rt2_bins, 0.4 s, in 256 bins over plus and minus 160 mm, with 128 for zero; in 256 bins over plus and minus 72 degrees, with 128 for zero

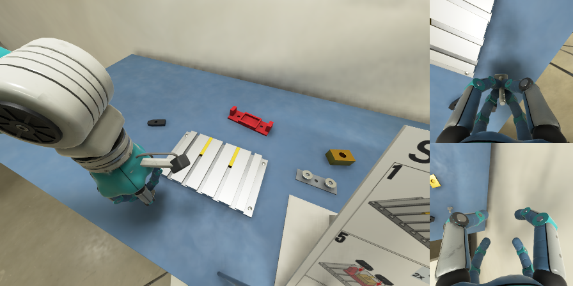R 430 -452 416, 46 -20 -86, 31 -88 37, 60, tips 0 -36 123, 37 0 123, 0 37 123, -37 0 123. L 276 116 61, 0 1 -100, -80 -60 0, 2, tips 0 9 121, 8 0 120, 0 -7 121, -7 0 121. Base. Head -6 52. Camera 150 -8 354, 61 -6 -79, -10 -99 0

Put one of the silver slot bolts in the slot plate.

0 128 128 128 128 128 128 135 128 128 128 128 128 128 128 128 128 128 128 128 129 94 123 128 128 93 255 128 128 128 128 128 128 128 128 128 128 128 128 128 128 128 128 128
